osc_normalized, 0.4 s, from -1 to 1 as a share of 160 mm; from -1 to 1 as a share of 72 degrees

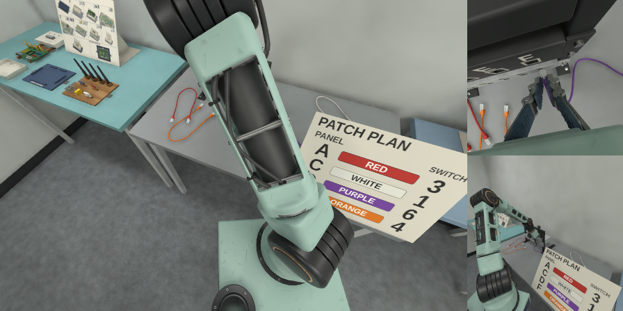R 596 31 110, 33 -18 -93, -45 -89 1, 12. Base. Camera -12 131 642, 53 -3 -85, -6 -100 0

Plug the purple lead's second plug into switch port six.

[0.050, -0.023, 0.008, 0.011, 0.028, -0.013, 0.99, 0.000, 0.000, 0.000]
